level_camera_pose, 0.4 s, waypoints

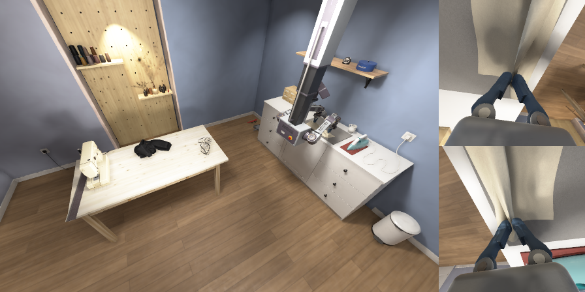R 1310 1219 1591, -6 100 -3, 89 6 46, 2. L 1222 1210 1793, -4 100 -2, -89 -5 -45, 2. Base. Camera 1303, 0 68 74, 100 0 0
R827805648494600497589506546002 L806803698496600498411495455002 B500500500

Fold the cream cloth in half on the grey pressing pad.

R835810652505600502589495546005 L812810702505600502411506455000
